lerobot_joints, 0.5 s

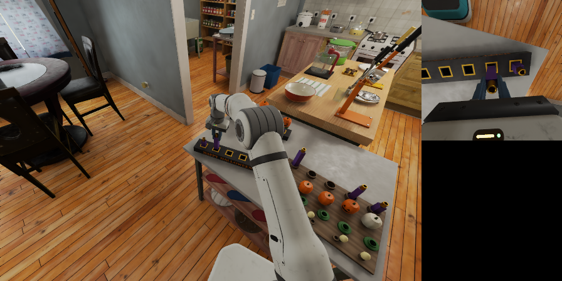R joints -41 54 63 0 62 38, 583 457 127, 1 0 -100, -7 100 0, 23. Torso joints 551. Base. Camera -4 187 745, 63 33 -71, 46 -89 0
{"j1.pos": -41.2, "j2.pos": 54.0, "j3.pos": 63.2, "j4.pos": -0.3, "j5.pos": 62.2, "j6.pos": 37.6, "grip.pos": 20, "t1.pos": 551.0, "forward.pos": 0.0, "left.pos": 0.0, "turn_left.pos": 0.0}

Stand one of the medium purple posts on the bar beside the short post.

{"j1.pos": -41.1, "j2.pos": 57.0, "j3.pos": 63.5, "j4.pos": 0.4, "j5.pos": 59.4, "j6.pos": 37.1, "grip.pos": 0, "t1.pos": 550.8, "forward.pos": 0.0, "left.pos": 0.0, "turn_left.pos": 0.0}
